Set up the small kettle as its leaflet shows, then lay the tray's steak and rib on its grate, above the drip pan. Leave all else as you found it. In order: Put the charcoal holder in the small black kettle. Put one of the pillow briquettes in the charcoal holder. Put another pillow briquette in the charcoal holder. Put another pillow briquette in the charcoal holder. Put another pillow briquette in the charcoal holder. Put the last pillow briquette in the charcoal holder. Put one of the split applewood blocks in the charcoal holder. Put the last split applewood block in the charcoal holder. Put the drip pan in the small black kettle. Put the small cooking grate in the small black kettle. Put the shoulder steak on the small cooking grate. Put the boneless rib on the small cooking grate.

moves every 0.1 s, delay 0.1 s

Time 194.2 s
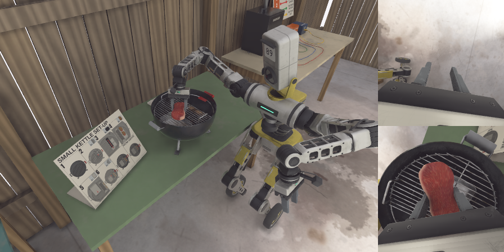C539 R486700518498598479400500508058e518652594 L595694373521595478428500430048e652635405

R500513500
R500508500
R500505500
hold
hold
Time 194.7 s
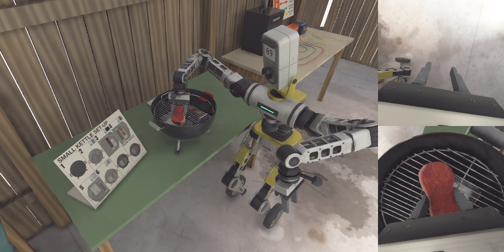C539 R486705517498598479400500508059e517654594 L595694373521595478428500430048e652635405

R500500500500500500529
hold
hold
hold
hold
R500489503
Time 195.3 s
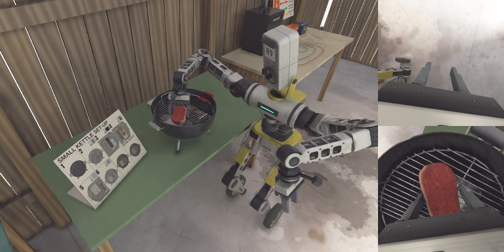C539 R486705517498598479400500508088e517654594 L595694373521595478428500430048e652635405

R499473506
R495466516e505502506
R491470528
R489479535
R489487535
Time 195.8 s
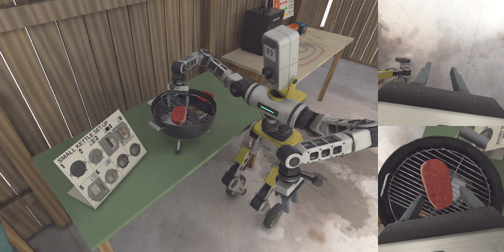C539 R483692526498598479400500508088e519659599 L595694373521595478428500430048e652635405

R490491533e504517508
R489494536e517495513
R488497542500502500500e526482516
R486499547499505501500e529483516
R484500548497508502500
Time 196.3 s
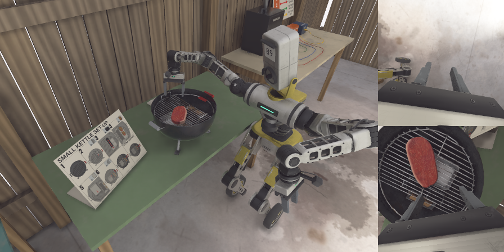C539 R476688547497597478401500510088e529658606 L595694373521595478428500430048e652635405

R484500549496510503500
R484500549495512504500
R483501548495513504500
R483504546494513504500
R484512544494513504500
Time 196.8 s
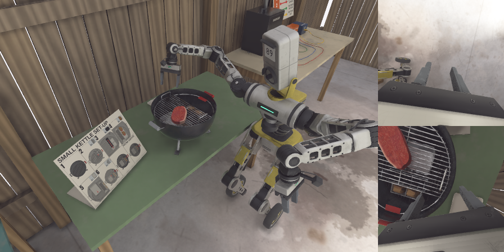C539 R466688573486595470405496531088e540656612 L595694373521595478428500430048e652635405

R485521541495514504500
R486527539495514504500
R486531538495513505500
R487532537494513505500
R487533537494514504500
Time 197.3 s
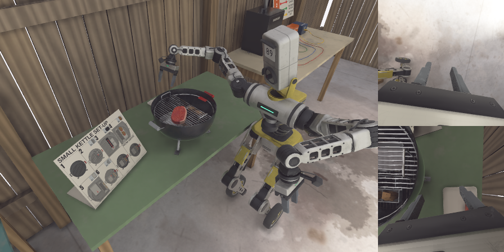C539 R458702595471589465416494555088e546660615 L595694373521595478428500430048e652635405

R486533538494514504500
R486533537495513504500
R487532537495513504500
R487532538494514504500
R486532537494514504500
